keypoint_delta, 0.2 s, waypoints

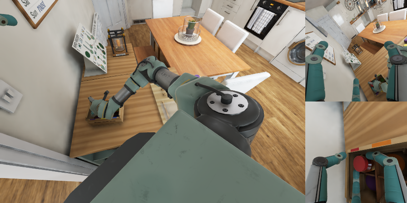R -359 605 407, -62 59 51, 45 81 -38, 56, tips 0 -35 147, 31 18 147, -31 18 147. L -232 23 271, 10 25 96, 99 6 -12, 142, tips 0 82 147, 71 -41 147, -71 -41 147. Base. Head -47 54. Camera 682, 0 81 59, 100 0 0

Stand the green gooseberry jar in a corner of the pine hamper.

R506489495499496502503503498t500500500i501501500m500500500 L500500500 B500500500 E501500
